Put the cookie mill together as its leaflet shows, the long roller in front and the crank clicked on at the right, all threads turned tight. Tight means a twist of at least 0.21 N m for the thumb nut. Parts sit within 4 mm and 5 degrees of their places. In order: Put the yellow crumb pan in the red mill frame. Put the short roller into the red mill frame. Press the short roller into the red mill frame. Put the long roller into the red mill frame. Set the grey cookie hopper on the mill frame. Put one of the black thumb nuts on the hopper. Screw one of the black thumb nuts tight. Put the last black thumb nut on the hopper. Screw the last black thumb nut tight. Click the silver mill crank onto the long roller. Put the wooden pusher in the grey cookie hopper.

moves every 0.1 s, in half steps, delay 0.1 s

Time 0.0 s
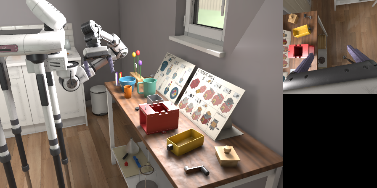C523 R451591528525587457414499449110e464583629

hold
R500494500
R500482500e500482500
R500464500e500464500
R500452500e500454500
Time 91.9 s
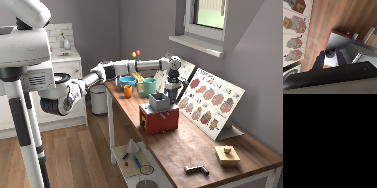C523 R543646560499600500448500415035e453596560

R500500500500394500500
R500500500500394500500
R500500500502394500500
R500500500502394502500
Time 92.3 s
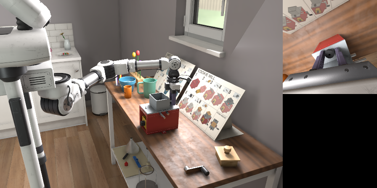C523 R543646560500600500533500406035e452594560

R500500500500394502500
R500500500500394500500
R500500500500394500500
R500500500502394500500
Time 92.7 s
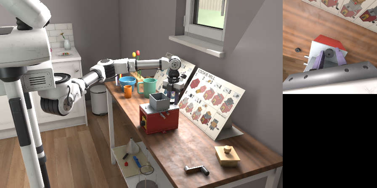C523 R543646560499600500590500457035e452593559

R500500500502394500500
R500500500500394500500
R500500500500394502500e502500498
R500500500500394502500
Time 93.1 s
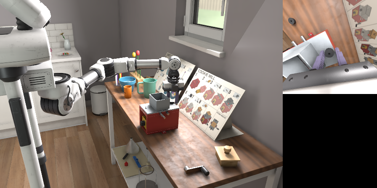C523 R543646560499600500594501533035e452592559

R500500500500394500500
R500498500502402500500
R500500500500438500500
R500500500500476500500
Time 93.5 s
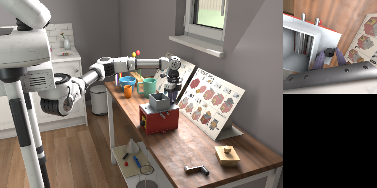C523 R543646560500600500555500584035e452591559

hold
hold
R500500500500502500465
hold
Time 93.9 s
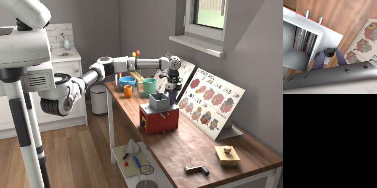C523 R543646560500600500553500585035e452590559

hold
hold
hold
hold
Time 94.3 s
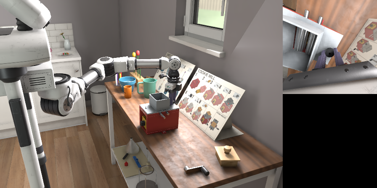C523 R543646560500600500553500585025e452591559

R500500500500506500500
R500500500500544500500
R500500500498586500500
R500500500498606500500
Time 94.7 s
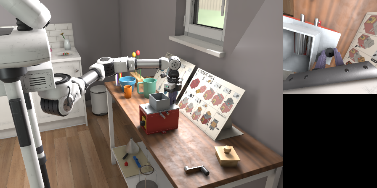C523 R543646560500600500577500564025e452591559

R500500502498608500500
R502500502498608500500
R502500502498610500500
R502500502498610500500
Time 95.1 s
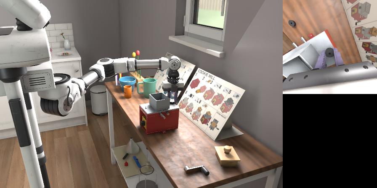C523 R543646560499600500600501499025e452592559

R504500501498610498500
R504500501498610498500
R504500501500608498500
R506500501498608498500
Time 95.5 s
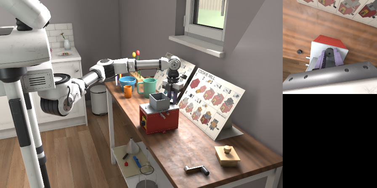C523 R542646560499600500568501427025e452593560

R506500501498610498500
R506500501498610498500
R506500499497610497500
R508498498497610497500
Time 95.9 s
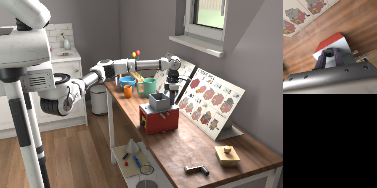C523 R542646560499600501484501401025e452594560

R508498498496610499500
R507498496496610499500
R505498497496610499500
R505498497496610499500
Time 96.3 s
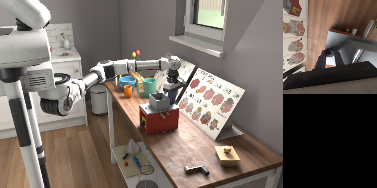C523 R542646561499600501424500435025e452595560

R505498495496610499500
R505498495496608499500
R505498495496610501500
R503498495498610500500
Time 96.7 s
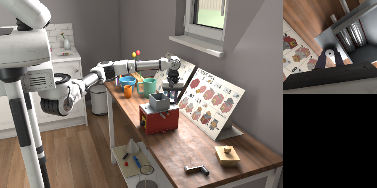C523 R543646561499600501402499520025e452596560

R503498495498602500500
R503498495498566500500
R501498496498528500500
hold
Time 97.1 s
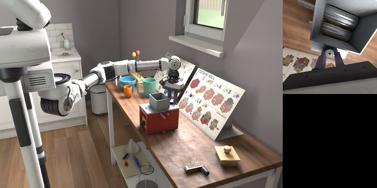C523 R543646561499600501423499563025e453596560

hold
R501498496498502500513
hold
hold
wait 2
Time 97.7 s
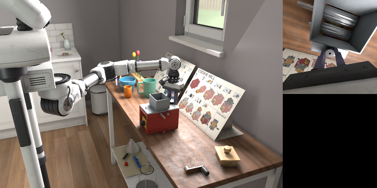C523 R543646560499600500423499564038e453596560

hold
hold
hold
R500500500500456500500e498504500
R500500500500412500500
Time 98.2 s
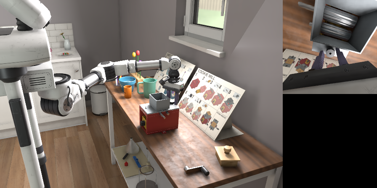C523 R543646560499600500421499562038e453596560

R500500500500396500500
R500500500502394502500
R500500500502394502500
R500500500500394500500
